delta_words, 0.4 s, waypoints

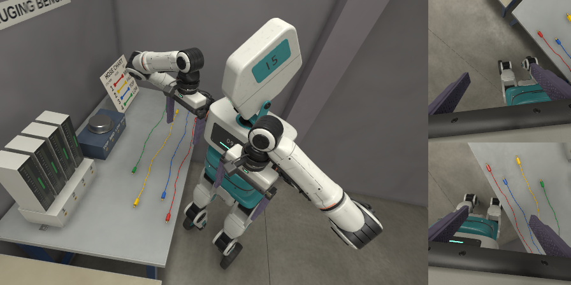R -18 536 604, 0 100 0, -74 0 68, 128. L 162 548 350, 0 100 0, -74 0 68, 128. Base. Camera 946, 12 69 72, 98 -18 0

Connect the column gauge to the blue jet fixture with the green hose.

R left 1 down 1 near 1 tipaway 0 L left 1 tipaway 0 B501500413
